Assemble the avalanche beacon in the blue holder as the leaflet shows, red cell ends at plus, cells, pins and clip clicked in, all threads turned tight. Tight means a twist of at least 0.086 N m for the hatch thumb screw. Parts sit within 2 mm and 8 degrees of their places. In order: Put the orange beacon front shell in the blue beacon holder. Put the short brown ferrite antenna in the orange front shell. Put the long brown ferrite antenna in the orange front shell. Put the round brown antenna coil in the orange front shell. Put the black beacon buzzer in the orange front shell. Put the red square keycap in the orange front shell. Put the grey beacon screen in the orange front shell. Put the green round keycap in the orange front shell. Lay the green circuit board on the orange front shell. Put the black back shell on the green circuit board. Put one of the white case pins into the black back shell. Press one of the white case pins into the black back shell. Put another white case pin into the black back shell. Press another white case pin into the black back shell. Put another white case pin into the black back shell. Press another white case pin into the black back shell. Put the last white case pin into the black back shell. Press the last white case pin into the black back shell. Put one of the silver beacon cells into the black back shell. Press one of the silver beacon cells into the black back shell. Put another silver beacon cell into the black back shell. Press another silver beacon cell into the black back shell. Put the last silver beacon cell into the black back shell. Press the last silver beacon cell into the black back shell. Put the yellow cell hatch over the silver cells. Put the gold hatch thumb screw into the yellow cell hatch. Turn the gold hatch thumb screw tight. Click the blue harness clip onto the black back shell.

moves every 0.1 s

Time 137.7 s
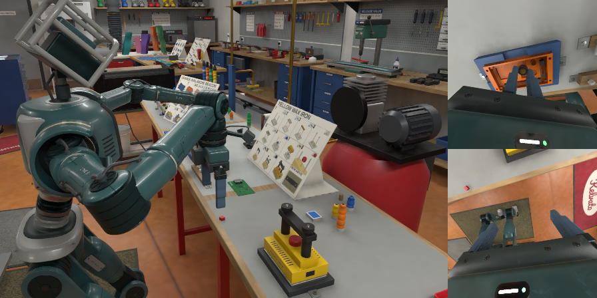C521 R494600437500600500531500405110e457569375 L475643640500600500491500400018e404574619

hold
hold
L500500500
hold
hold
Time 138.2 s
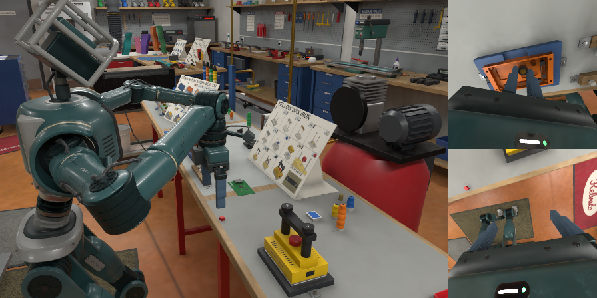C521 R494600437500600500531500405110e457569375 L475643640500600500491500400018e404574619

hold
hold
L500502500500500499500
L499505501500500498500
L499508501
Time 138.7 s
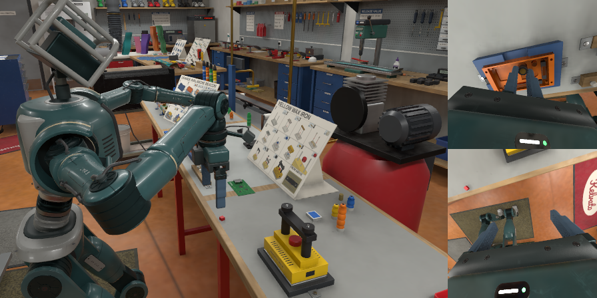C521 R494600437500600500531500405110e457569375 L475645641502600500491500400018e404575619

L500509500
L501508500
L500507500
hold
hold
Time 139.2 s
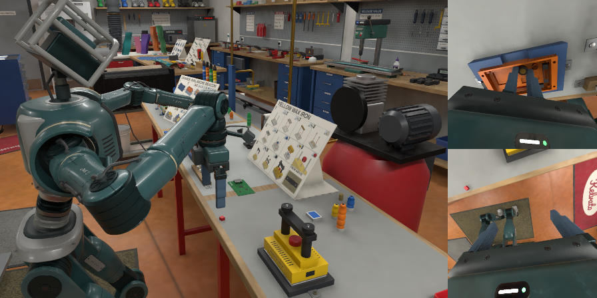C521 R494600437500600500531500405110e457569375 L475648641502600500491500400018e404577619

hold
L500500500500500500510
L500500500500499500505
hold
hold
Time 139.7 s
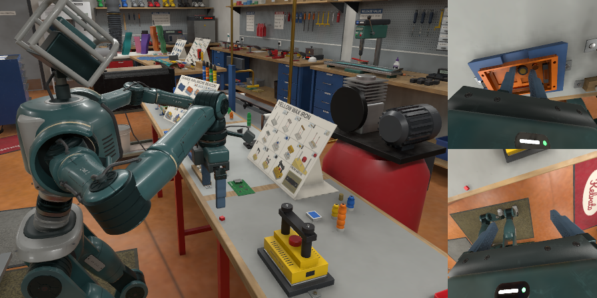C521 R494600437500600500531500405110e457569375 L475648641502600500491500400028e404576619

hold
hold
hold
hold
hold
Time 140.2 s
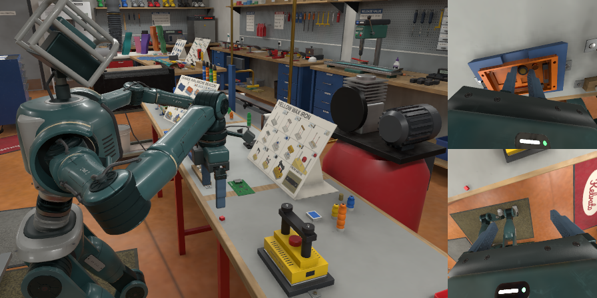C521 R494600437500600500531500405110e457569375 L475648641502600500491500400023e404576619

hold
L500492499
L501485496
L504481481500498500500
L507481463500495500500
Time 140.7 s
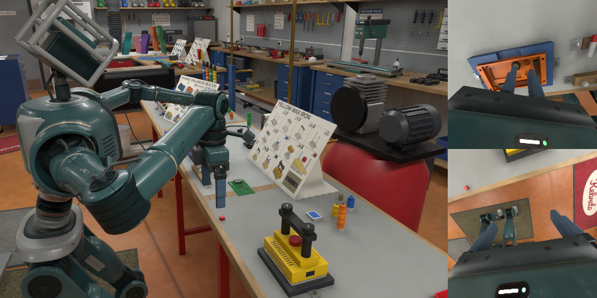C521 R494600437500600500531500405110e457569375 L476642635502600500494500400023e403574619

L509486450500492500500
L510492444500491500505
L511497442500492501500e511493495
L511499441499492501500e518492492
L511500439499491500500e519493491
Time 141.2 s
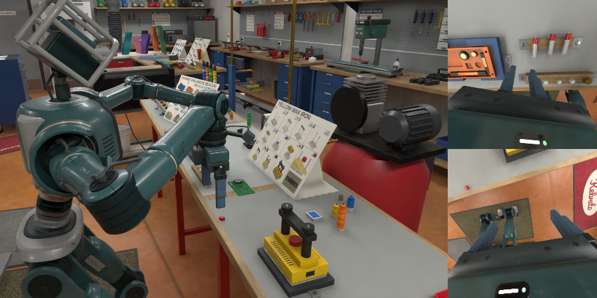C521 R494600437500600500531500405110e457569375 L481639607501600500508500400028e407570617

L511499439500490500500e522495489
L510499440500491500500e526496486
L510500441499491500500e528495483
L511500441499491500500e530496480
L511500440500491500500
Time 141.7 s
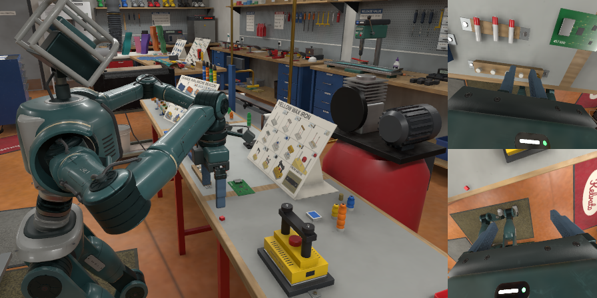C521 R494600437500600500531500405110e457569375 L487638570501600500527500404028e422567609

L511500441500491500500
L511500441499491500500
L511500440499491500500
L511499440500491500500
L511500440500491500500
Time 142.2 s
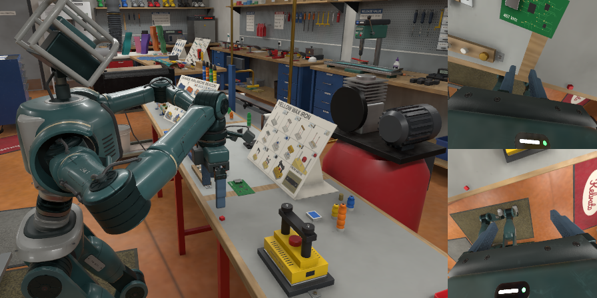C521 R494600437500600500531500405110e457569375 L493638536500600500543500410028e440567591

L510500441500492500500e526498456
L510501441500492499500
L511502443500492499500
L510506445499492500500
L509509449499492500500
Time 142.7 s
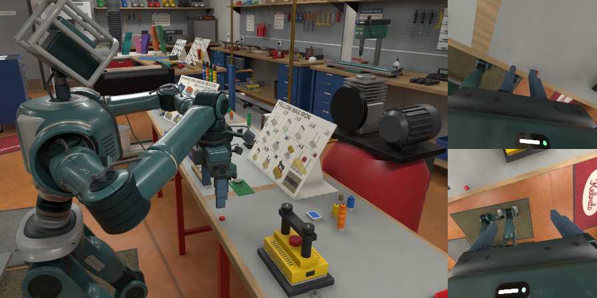C521 R494600437500600500531500405110e457569375 L498640505499600500557500418028e452569565

L506514462500494500500
L504517476500497499500
L502514489
L501508498
L500504500500500500500
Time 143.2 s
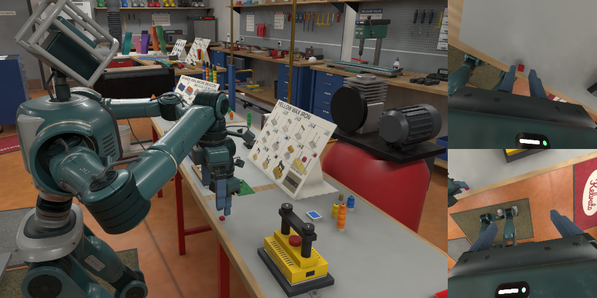C521 R494600437500600500531500405110e457569375 L500647495500600500560500420028e454574553

hold
hold
hold
hold
hold
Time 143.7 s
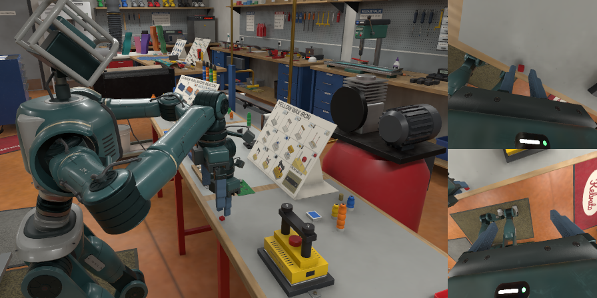C521 R494600437500600500531500405110e457569375 L500647495500600500560500420028e454575553

L499502500
L498504500
L497508500500499500500
L498511500
L499510500
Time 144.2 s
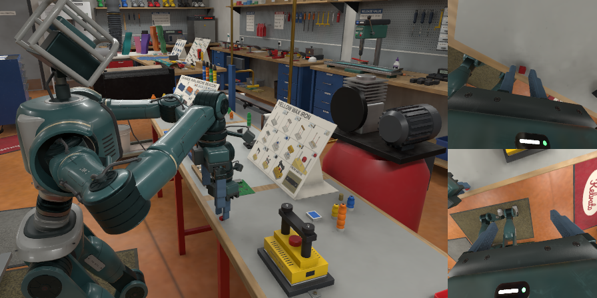C521 R494600437500600500531500405110e457569375 L499651495500600500561500421028e454576553

L499507500
L500504500
L500501500
hold
L500499500500500500472
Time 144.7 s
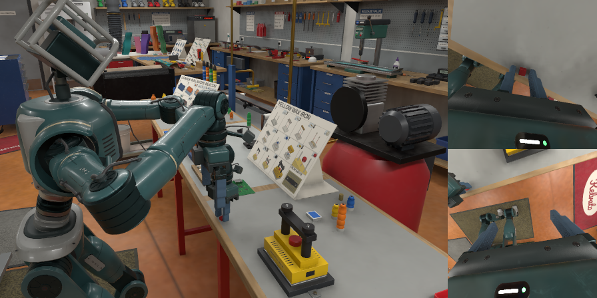C521 R494600437500600500531500405110e457569375 L499652495500600500561500421028e454577553

hold
L500500500
hold
hold
hold
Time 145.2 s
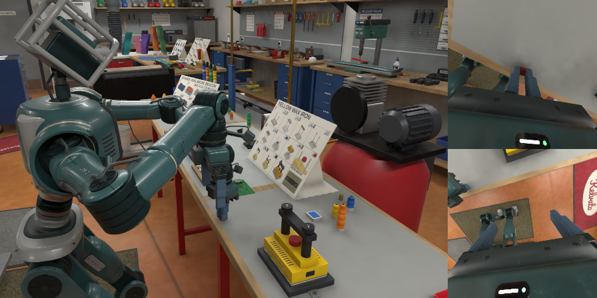C521 R494600437500600500531500405110e457569375 L499652495500600500561500421013e454577553

L500493501
L500484503
L497475515500501500500
L494471530500502500500
L491476544500503500500
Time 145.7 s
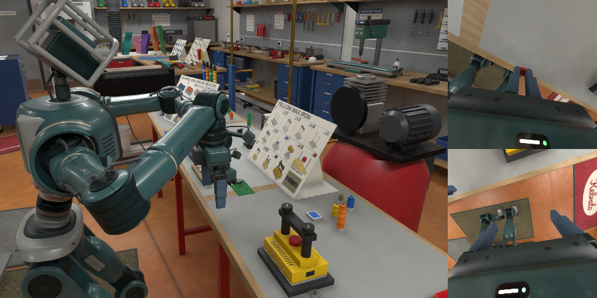C521 R494600437500600500531500405110e457569375 L497641505501600500559499420013e453570561

L489485553500503501500
L488492558500503501500
L487496560500504501500
L487499560500504501500
L488501559500504501500
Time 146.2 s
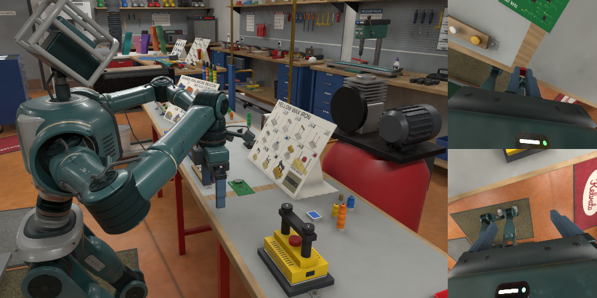C521 R494600437500600500531500405110e457569375 L490637537500600499554500416013e441566588

L488501559500504500500
L487500559500503500500e468497535
L487500559501503500500
L487500559501504501500
L487501560500504501500
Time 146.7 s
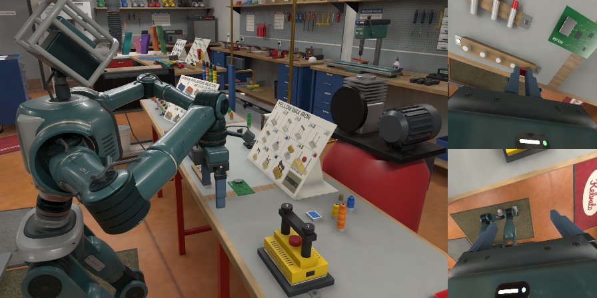C521 R494600437500600500531500405110e457569375 L483638570500600500547500412013e423566608

L488500560500504500500
L488500560500503500500
L488500560501503500500
L488501559501504500500e473502512
L487501558500504501500e477501509
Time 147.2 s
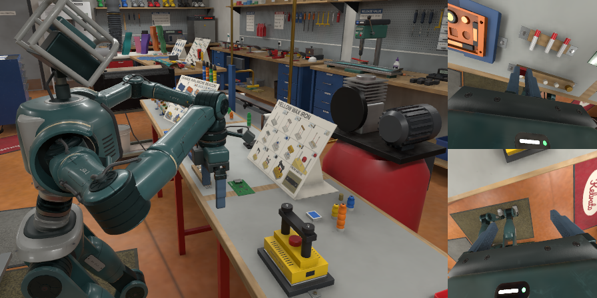C521 R494600437500600500531500405110e457569375 L477638603500600500541500409013e406569618

L488500557500503501500
L488502557500503500500
L488504555500504500500
L489505552501504500500
L492508541501503500500
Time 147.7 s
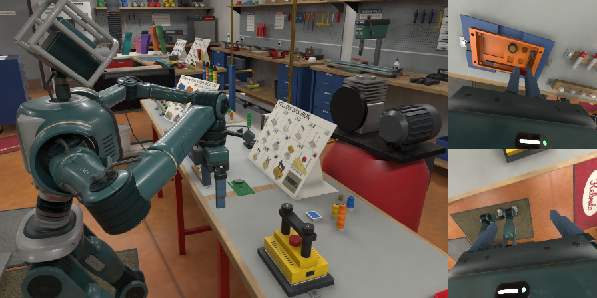C521 R494600437500600500531500405110e457569375 L471640633500600499535500406013e398572621

L495511528
L497509514
L499506503
L500503500
hold
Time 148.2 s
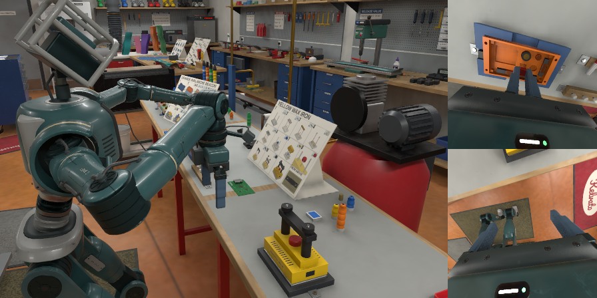C521 R494600437500600500531500405110e457569375 L469643639500600500534500406013e398574621

hold
hold
hold
hold
hold
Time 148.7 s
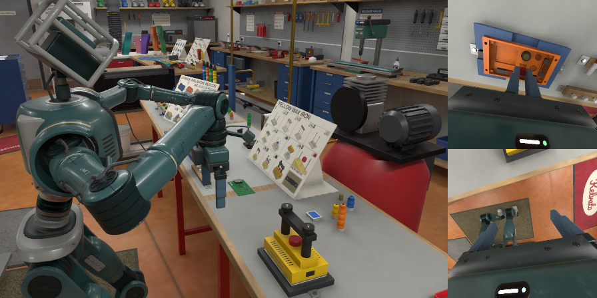C521 R494600437500600500531500405110e457569375 L470643639500600500534500406013e398574621

L500503500
L500505499500500499500
L501507500
L500507500500500499500
L500507500
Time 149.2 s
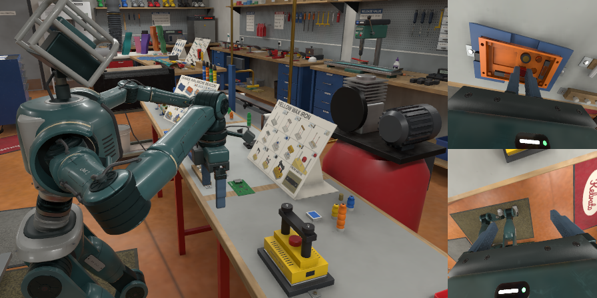C521 R494600437500600500531500405110e457569375 L470646638501600500534499406013e398575621

L500506500
L500504500
L500503500
hold
hold
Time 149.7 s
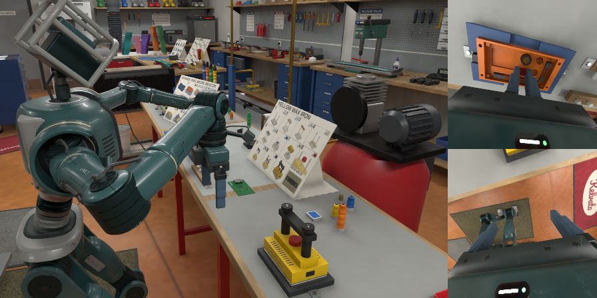C521 R494600437500600500531500405110e457569375 L470648639501600500534499406013e398575621

L500500500500500500510
L500500500500500500504
hold
hold
hold
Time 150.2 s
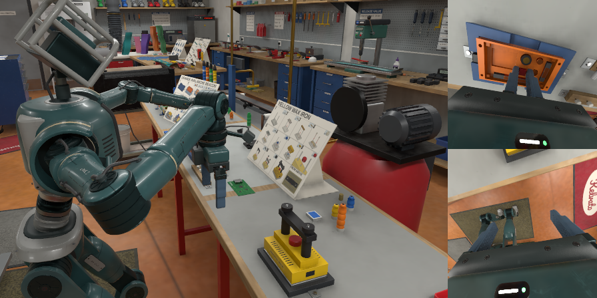C521 R494600437500600500531500405110e457569375 L470648639501600500534499406017e398575621

hold
hold
L500494500
L500485500
L501472499500501500500e496488500
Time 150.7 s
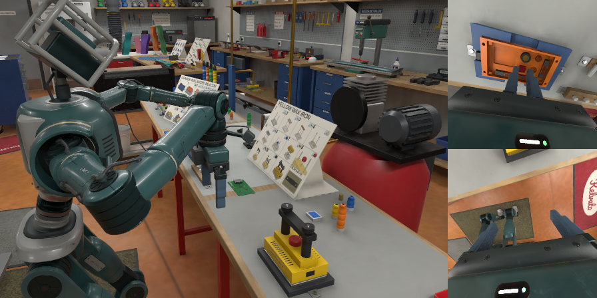C521 R494600437500600500531500405110e457569375 L470643638501600500534499406017e397574621

L502461499500502500500e498485500
L504454496500504500500e500484499
L507450493500508500531e503481497
L512451488500513501500e509482494
L517454483500519501500
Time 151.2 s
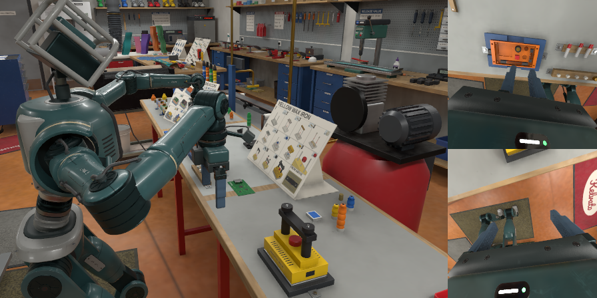C521 R493600437500600500531500405110e457569375 L474617634501600500518500402031e398565620

L521465477500525501500
L524476474500528501500
L519489479500522501500
L512496487499514500500
L505500494499507500500
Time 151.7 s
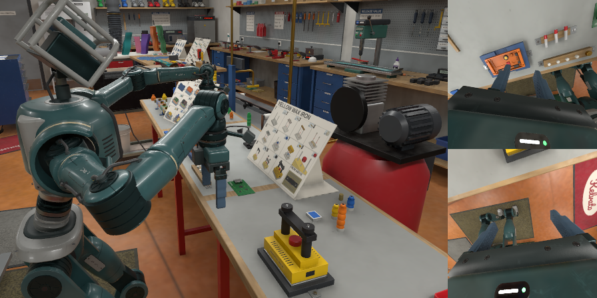C521 R494600437500600500531500405110e457569375 L483608624500600500479500402048e408561615

hold
hold
hold
B500501498
B501502491
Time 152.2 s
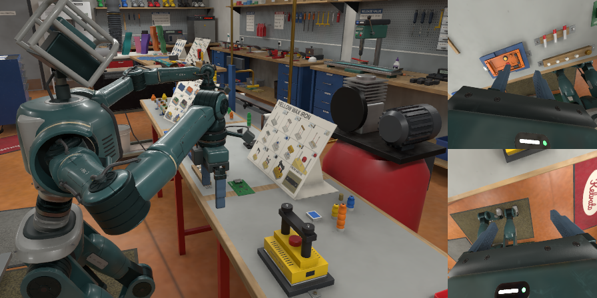C521 R493600437500600500530500405110e457569375 L484608623500600500478500402048e409561615

B503503482
B504505472
B505507464
B506509455
B507510447
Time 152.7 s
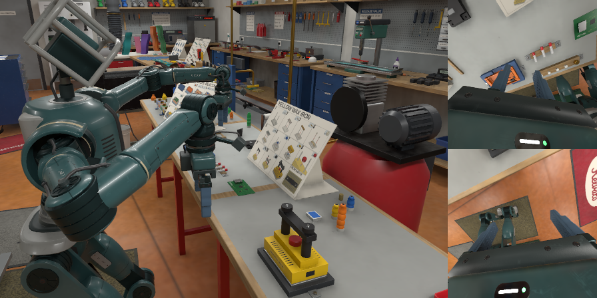C521 R487600426500600500517500401110e444569370 L503608613500600500465500406048e425561615

B508512441
B509513435
B510513430
B511514425
B511515422
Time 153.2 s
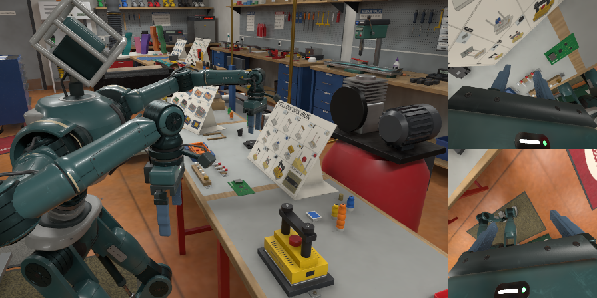C521 R470600409500600500490500400110e416569367 L535608585500600500442500419048e459561608

B511515421
B511515421
B511515421
B511515423
B511514426
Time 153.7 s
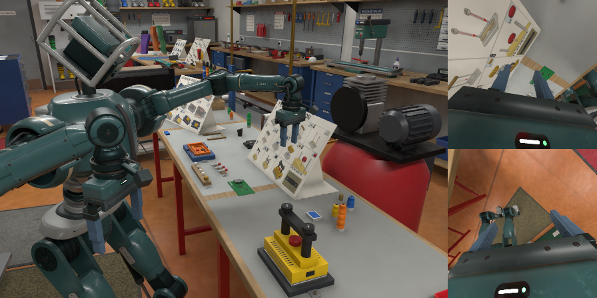C521 R447600396501600500461500408110e382569372 L561609545500600500420500440048e496561589

B510513430
B509512435
B508511441
B507510448
B506509455
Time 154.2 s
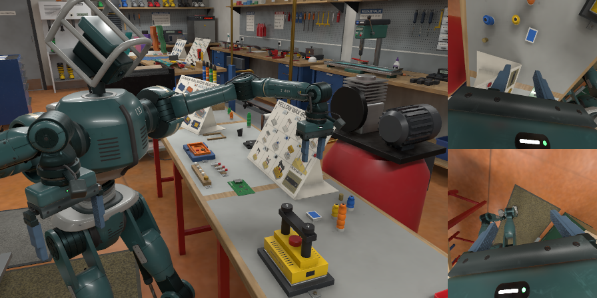C521 R427600391500600500441500419110e357569383 L572609509500600500409500460048e520561567

B505507464
B504505473
B502503482
B501502492
hold
